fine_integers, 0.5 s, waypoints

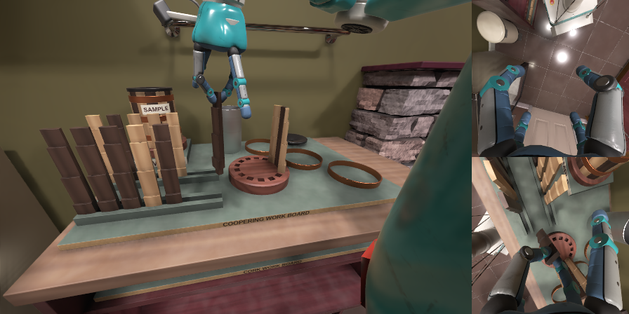R 385 -270 227, 24 -5 -97, -13 -99 2, 2, tips 0 -7 122, 81 0 120, 0 9 122, -85 0 118. L 313 359 282, 1 -1 -100, -89 -46 0, 102, tips 0 58 123, 58 0 123, 0 -58 123, -58 0 123. Base. Head -46 26. Camera 140 -66 256, 62 -65 -43, -72 -69 0
38550,-26996,22687,30764,-1936,3859,186,0,-651,12193,8099,0,11984,0,875,12199,-8502,0,11751,31348,35925,28153,26792,-16303,172,10190,0,5771,12288,5763,0,12325,0,-5759,12326,-5763,0,12325,0,0,0,-8068,4491

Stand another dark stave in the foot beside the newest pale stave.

38534,-32456,22548,25976,-14475,3130,0,0,1383,10714,7713,0,12125,0,-2020,9898,-8565,0,11736,31357,35927,28154,26794,-16302,175,10229,0,5776,12264,5798,0,12390,0,-5795,12391,-5797,0,12390,-2,3,-4,-8064,4489
